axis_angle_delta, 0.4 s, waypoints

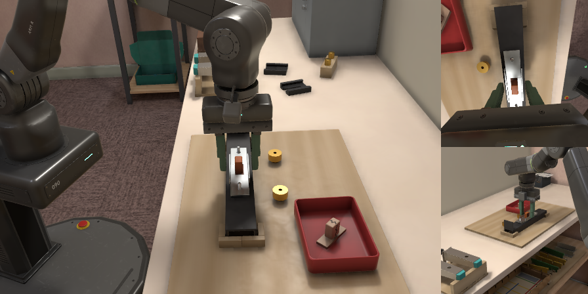R 666 -97 64, -1 0 -100, -93 -37 1, 44. Camera 889 -666 482, -35 77 -53, 92 38 -6

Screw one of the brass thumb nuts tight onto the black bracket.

position: 0.4 1.1 2.8; rotation: 0.01 -0.04 1.00 11.2
